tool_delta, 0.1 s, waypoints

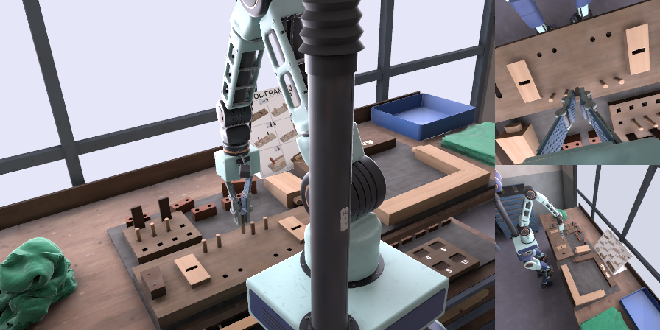R -59 618 996, -1 100 0, -87 -1 -48, 11. Base. Camera 731, -3 43 90, 100 7 0

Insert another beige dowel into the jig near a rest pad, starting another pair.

R587446499501500499489 B500500500
